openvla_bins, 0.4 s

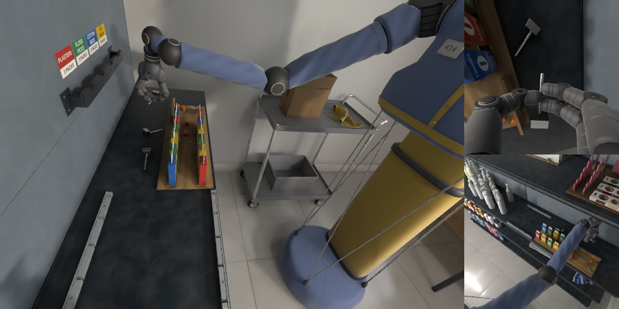R -360 -245 976, -25 71 65, -96 -26 -9, 0, tips 0 -11 158, 15 9 159, -15 8 159. Base. Camera 583, 14 -77 -63

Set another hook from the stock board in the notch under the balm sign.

132 73 81 176 21 52 0 128 127 128 128 128 129 128 128 129 128 128 128
